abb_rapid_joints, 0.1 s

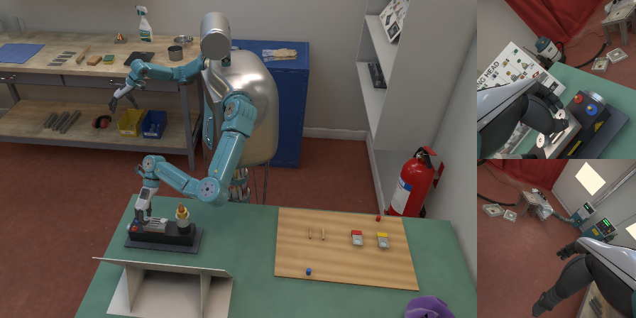R joints 29 47 -16 118 40 -90 30, 472 -315 249, 0 0 -100, 100 0 0, 96, tips 15 -12 123, 21 106 124, 4 106 125. L joints 40 45 -59 110 20 -105 106, 439 303 121, 0 0 -100, -54 -84 0, 22, tips 15 -28 125, 23 -66 125, 6 -66 125. Torso joints 451. Base. Camera 338 1417 1283, -19 -75 -64, -97 25 -1
T_ROB_R: MoveAbsJ [28.8,46.9,-15.7,118.2,39.9,-89.5,30.5], vmax, fine, tool0;
T_ROB_R: g_MoveTo 96.0;
T_ROB_R: Set_thumb [15.0,-12.0,123.1];
T_ROB_R: Set_index [21.2,105.6,124.3];
T_ROB_R: Set_middle [4.0,106.3,125.3];
T_ROB_L: MoveAbsJ [40.4,44.9,-58.5,110.3,19.5,-105.3,105.8], vmax, fine, tool0;
T_ROB_L: g_MoveTo 22.4;
T_ROB_L: Set_thumb [15.1,-28.4,124.8];
T_ROB_L: Set_index [23.4,-66.0,125.5];
T_ROB_L: Set_middle [6.3,-65.8,125.0];
Set_torso [450.7];
Set_base [0.0,0.0,0.0];

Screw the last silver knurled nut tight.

T_ROB_R: MoveAbsJ [28.8,46.8,-15.7,118.2,39.9,-89.6,30.5], vmax, fine, tool0;
T_ROB_L: MoveAbsJ [40.1,46.4,-59.0,111.5,19.4,-102.8,103.6], vmax, fine, tool0;
T_ROB_L: g_MoveTo 14.6;
T_ROB_L: Set_thumb [15.0,-32.0,124.7];
T_ROB_L: Set_index [23.4,-61.0,125.4];
T_ROB_L: Set_middle [6.3,-61.9,124.9];
Set_base [0.1,0.0,0.0];
